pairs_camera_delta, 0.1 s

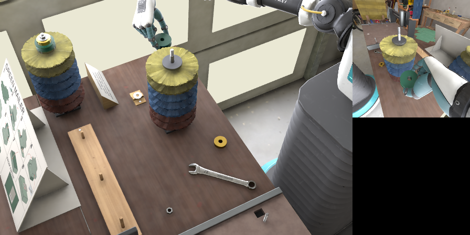R -47 -248 1427, 45 68 57, -40 73 -56, 34, tips 15 13 124, 14 79 125, 6 45 63, -10 42 56, -22 42 51. Base. Camera 1242, 0 -59 -81

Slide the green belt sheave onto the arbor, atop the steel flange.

position x=+0 y=-20 z=-50 rotation rx=+0.0 ry=+2.2 rz=+2.8 grip=-15 thumb thumb_x=+1 thumb_y=+22 thumb_z=-4 index index_x=+3 index_y=-23 index_z=-4 middle middle_x=+0 middle_y=-1 middle_z=+0 ring ring_x=+0 ring_y=+0 ring_z=+0 little little_x=+0 little_y=+0 little_z=+0 | base forward=+0 left=+0 turn_left=+0.0
